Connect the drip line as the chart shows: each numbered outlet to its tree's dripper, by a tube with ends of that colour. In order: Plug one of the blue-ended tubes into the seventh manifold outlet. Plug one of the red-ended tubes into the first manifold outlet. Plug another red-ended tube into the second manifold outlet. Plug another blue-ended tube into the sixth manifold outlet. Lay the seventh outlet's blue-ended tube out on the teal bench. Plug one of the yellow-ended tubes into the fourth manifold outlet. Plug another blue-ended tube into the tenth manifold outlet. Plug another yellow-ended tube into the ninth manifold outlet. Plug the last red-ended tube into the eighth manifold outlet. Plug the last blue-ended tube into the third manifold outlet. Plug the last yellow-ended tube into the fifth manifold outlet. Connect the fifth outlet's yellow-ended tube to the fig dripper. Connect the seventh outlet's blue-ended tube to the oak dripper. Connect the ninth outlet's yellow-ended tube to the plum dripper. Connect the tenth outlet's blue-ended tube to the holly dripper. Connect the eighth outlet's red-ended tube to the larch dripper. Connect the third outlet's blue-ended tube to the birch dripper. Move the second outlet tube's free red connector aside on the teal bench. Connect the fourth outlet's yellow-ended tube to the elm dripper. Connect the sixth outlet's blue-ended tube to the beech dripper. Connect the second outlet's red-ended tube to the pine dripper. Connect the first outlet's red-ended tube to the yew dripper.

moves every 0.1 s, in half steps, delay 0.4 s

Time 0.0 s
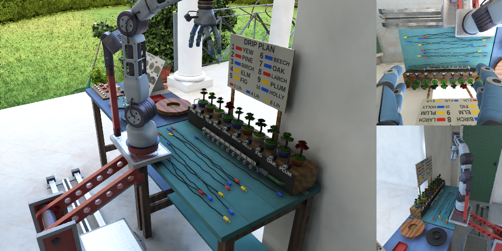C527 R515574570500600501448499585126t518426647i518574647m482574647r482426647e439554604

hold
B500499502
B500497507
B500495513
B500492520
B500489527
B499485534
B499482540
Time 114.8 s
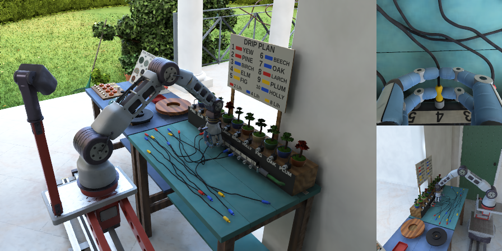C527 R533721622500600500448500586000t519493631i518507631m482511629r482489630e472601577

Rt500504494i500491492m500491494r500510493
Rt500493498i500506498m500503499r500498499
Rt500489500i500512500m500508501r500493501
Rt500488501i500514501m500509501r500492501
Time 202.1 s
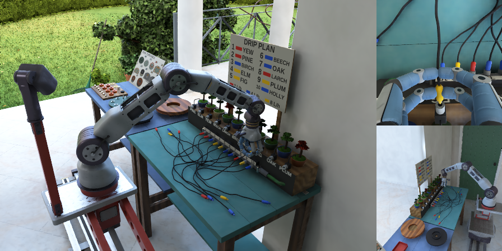C527 R571698563500600500450500586000t518492631i518505631m482511629r482489629e486598544

R514496509
hold
hold
hold
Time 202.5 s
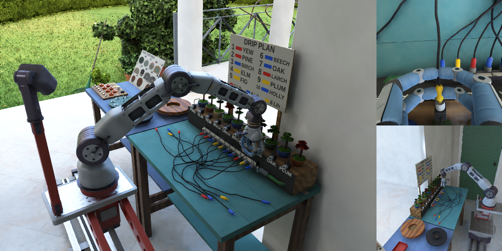C527 R573698565500600500450500587000t518492631i518505631m482511630r482489629e488600545

R501498502
R497498500
hold
hold
hold
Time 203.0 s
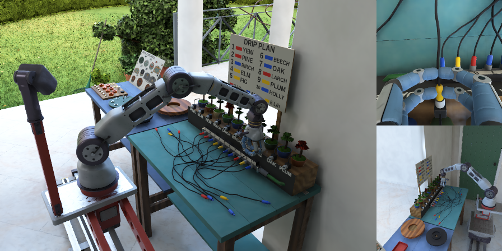C527 R574698565500600500450500587000t518492631i518505631m482511630r482489629e488601545

Rt500514489i500479483m500480486r500520487
Rt500505495i500491492m500491493r500510494
Rt500494499i500507498m500503499r500498500
Rt500490500i500513499m500508500r500493501
R499498498t500489501i500514500m500509501r500492501
Rt500493501i500510502r500493502
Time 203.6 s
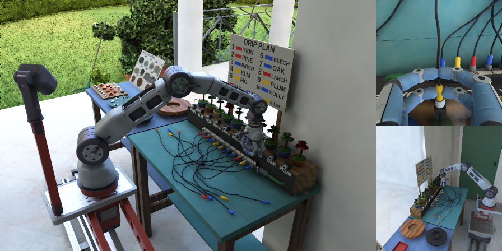C527 R574698565500600500450500587000t518492631i518505631m482511630r482489629e488601545

Rt500498501i500503501m500502501r500497501
hold
R497494500t500501500r500501500
R496482498
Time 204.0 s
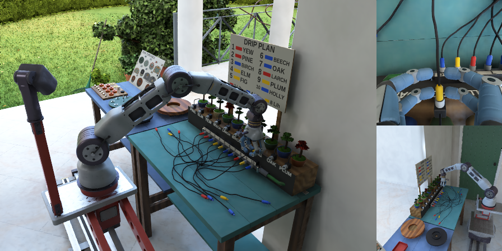C527 R574697565500600500450500587020t518482630i518517630m482518630r482482630e488601545

R493464490500504500500
R489450476497510500500
R493458460496520498500
R499486448493530498500
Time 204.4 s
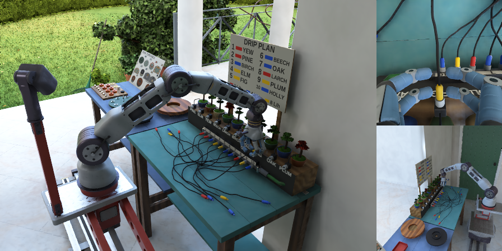C527 R573696565500600500450500587021t518481631i518519631m482519631r482481631e488600545

R504508438492536499500
R506512434490538497500
R509510424490538497500
R511508417492536499500
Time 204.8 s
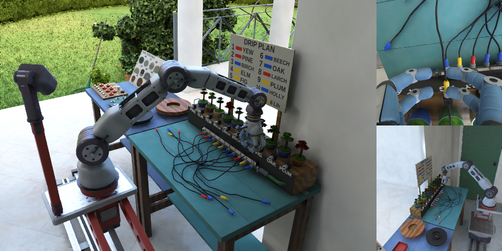C527 R572688559501600498460502591021t518481631i518519631m482519631r482481631e484595542

R512518415492536499500
R513536416492538499500
R511558424490538500500
R509578434491536502500
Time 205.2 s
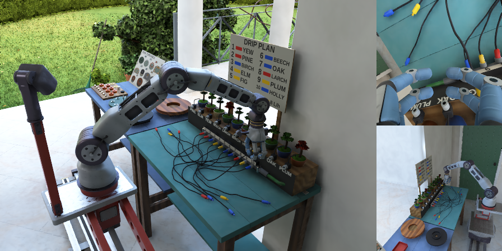C527 R573690544501600491486509599021t518481631i518519631m482519631r482481631e485594537

R507586445491532502500
R508586450493530500500
R506574464494524499500
R504550475496516501500
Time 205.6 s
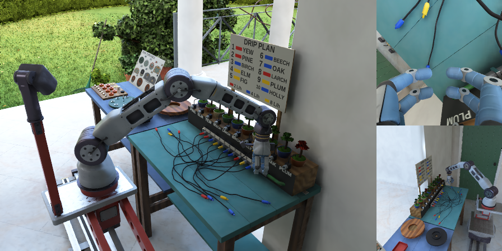C527 R575700527498599485514515598021t518481631i518519631m482519631r482481631e489599531

R501526487
R501510494
R500502500500502500500
hold
